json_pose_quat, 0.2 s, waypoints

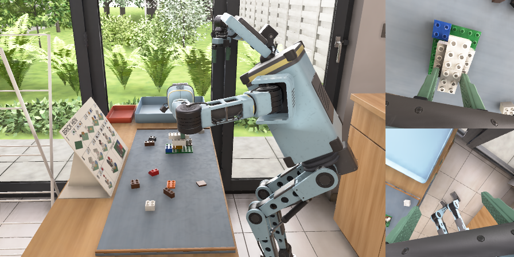R 459 -320 1111, 0 0 -100, -38 -93 0, 110. L 468 212 847, -4 -1 -100, 45 -89 -1, 39. Base. Camera -136 1547 1446, 36 -86 -36, -92 -38 0
{"right": {"position": [0.459, -0.320, 1.111], "rotation": [0.000, 0.981, -0.192, -0.002], "gripper": 0.110}, "left": {"position": [0.468, 0.212, 0.847], "rotation": [0.002, -0.973, -0.229, 0.019], "gripper": 0.039}, "base": [0.000, 0.000, 0.000]}

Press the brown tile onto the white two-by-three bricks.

{"right": {"position": [0.459, -0.320, 1.110]}, "left": {"position": [0.467, 0.212, 0.847], "gripper": 0.046}}
